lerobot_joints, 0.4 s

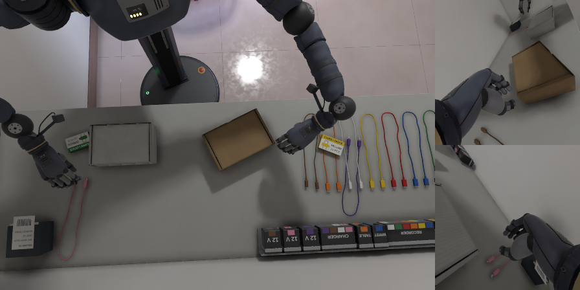R joints 79 105 -120 120 -24 -12 97, 399 -456 939, 34 -4 -94, 93 17 33, 26, tips 15 26 125, 21 67 125, 4 68 126, -12 68 122, -28 70 109. L joints 45 39 -35 60 -81 80 104, 586 268 923, -2 -23 -97, -22 95 -22, 21, tips 15 -29 124, 21 -65 126, 4 -65 125, -12 -65 122, -28 -68 109. Torso joints 772. Base. Camera 614 -19 1778, -12 7 -99, 41 91 1
{"right_j1.pos": 79.5, "right_j2.pos": 105.5, "right_j3.pos": -119.8, "right_j4.pos": 119.5, "right_j5.pos": -24.3, "right_j6.pos": -12.1, "right_j7.pos": 96.6, "right_grip.pos": 27, "right_thumb_x.pos": 14.6, "right_thumb_y.pos": 26.4, "right_thumb_z.pos": 124.7, "right_index_x.pos": 21.2, "right_index_y.pos": 66.9, "right_index_z.pos": 125.4, "right_middle_x.pos": 4.4, "right_middle_y.pos": 67.7, "right_middle_z.pos": 125.7, "right_ring_x.pos": -12.3, "right_ring_y.pos": 68.2, "right_ring_z.pos": 121.7, "right_little_x.pos": -28.0, "right_little_y.pos": 70.2, "right_little_z.pos": 109.3, "left_j1.pos": 45.3, "left_j2.pos": 38.6, "left_j3.pos": -34.7, "left_j4.pos": 60.1, "left_j5.pos": -81.3, "left_j6.pos": 80.4, "left_j7.pos": 104.3, "left_grip.pos": 22, "left_thumb_x.pos": 15.1, "left_thumb_y.pos": -28.8, "left_thumb_z.pos": 124.4, "left_index_x.pos": 20.8, "left_index_y.pos": -65.1, "left_index_z.pos": 125.6, "left_middle_x.pos": 4.1, "left_middle_y.pos": -64.9, "left_middle_z.pos": 125.2, "left_ring_x.pos": -12.4, "left_ring_y.pos": -65.5, "left_ring_z.pos": 121.8, "left_little_x.pos": -27.5, "left_little_y.pos": -67.7, "left_little_z.pos": 109.3, "t1.pos": 771.8, "forward.pos": 0.0, "left.pos": 0.0, "turn_left.pos": 0.0}

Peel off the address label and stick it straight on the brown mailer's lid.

{"right_j1.pos": 113.6, "right_j2.pos": 119.3, "right_j3.pos": -141.6, "right_j4.pos": 105.7, "right_j5.pos": -41.6, "right_j6.pos": -1.0, "right_j7.pos": 105.3, "right_grip.pos": 27, "right_thumb_x.pos": 14.8, "right_thumb_y.pos": 26.6, "right_thumb_z.pos": 124.9, "right_index_x.pos": 21.2, "right_index_y.pos": 67.1, "right_index_z.pos": 125.4, "right_middle_x.pos": 4.4, "right_middle_y.pos": 67.8, "right_middle_z.pos": 125.8, "right_ring_x.pos": -12.3, "right_ring_y.pos": 67.5, "right_ring_z.pos": 121.7, "right_little_x.pos": -28.0, "right_little_y.pos": 70.0, "right_little_z.pos": 109.2, "left_j1.pos": 42.2, "left_j2.pos": 41.9, "left_j3.pos": -35.0, "left_j4.pos": 71.6, "left_j5.pos": -86.2, "left_j6.pos": 77.3, "left_j7.pos": 113.8, "left_grip.pos": 22, "left_thumb_x.pos": 15.2, "left_thumb_y.pos": -28.4, "left_thumb_z.pos": 124.4, "left_index_x.pos": 20.8, "left_index_y.pos": -65.0, "left_index_z.pos": 125.6, "left_middle_x.pos": 4.1, "left_middle_y.pos": -64.8, "left_middle_z.pos": 125.2, "left_ring_x.pos": -12.5, "left_ring_y.pos": -65.4, "left_ring_z.pos": 121.9, "left_little_x.pos": -27.5, "left_little_y.pos": -67.5, "left_little_z.pos": 109.2, "t1.pos": 770.4, "forward.pos": 0.1, "left.pos": 0.0, "turn_left.pos": 0.0}
